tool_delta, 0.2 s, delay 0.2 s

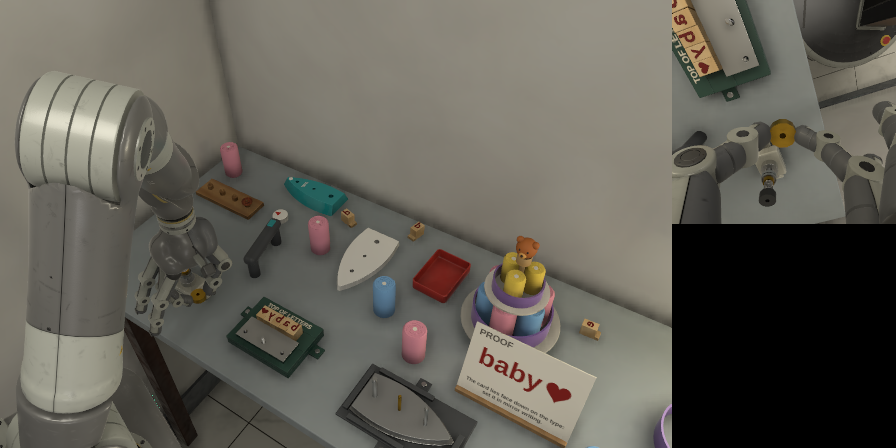R -304 873 722, -3 100 -2, -82 -4 -56, 21, tips 0 -25 175, 30 95 176, 0 20 178, -30 98 175. Base. Camera 996, -4 70 71, 100 5 0

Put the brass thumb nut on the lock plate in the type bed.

R580452514500500498485t500513495i500500500m500479492r500499500
